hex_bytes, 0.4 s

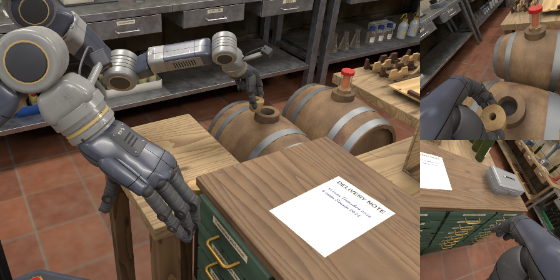R -68 392 432, 0 100 0, 98 0 -21, 96, tips 15 -12 123, 21 106 124, 4 106 125, -13 107 122, -28 104 102. L 160 603 1172, 30 95 -10, -28 -1 -96, 36, tips 15 -19 124, 24 -70 126, 7 -69 125, -10 -42 56, -22 -42 51. Base. Camera 714, 2 54 84, 100 -3 0

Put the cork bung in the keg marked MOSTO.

80280580280080080000080080080080080080080080080080080080080080080093C6B18CB800800800C8A800800800800800800800800800800800800800800800800800800
